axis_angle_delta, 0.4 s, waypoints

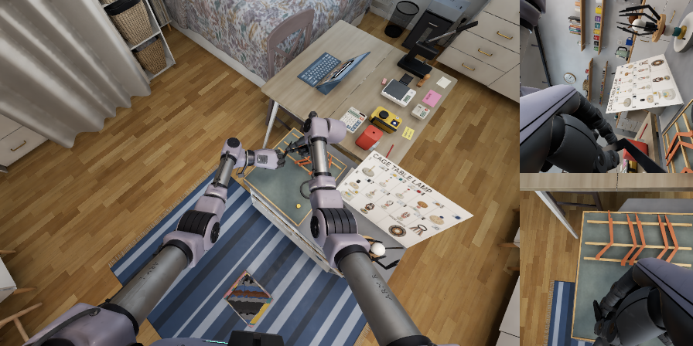R 625 -86 270, -14 81 -57, 38 -48 -79, 0, tips 15 40 124, 21 54 125, 5 53 125, -12 41 57, -28 39 52. L 582 -56 241, 51 -60 -61, 40 80 -45, 0, tips 14 -36 124, 21 -56 125, 5 -45 63, -12 -43 56, -28 -40 51. Base. Head 5 69. Camera 216 5 1006, 36 3 -93, 9 -100 0

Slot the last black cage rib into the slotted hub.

right position: 0.0 0.0 0.0; rotation: 0.65 0.55 -0.53 0.1; thumb: 0.4 2.7 -1.3; index: -0.1 -1.3 -0.5; middle: 0.0 -1.4 -0.8; ring: 0.0 0.1 -0.2; little: 0.0 0.1 -0.1
left position: 0.0 0.0 0.0; gripper: 0.3; thumb: 0.0 0.3 0.0; index: 0.0 -0.3 0.0; middle: 0.0 0.0 0.0; ring: 0.0 0.0 0.0; little: 0.0 0.0 0.0
base: 0.0 0.0 0.0
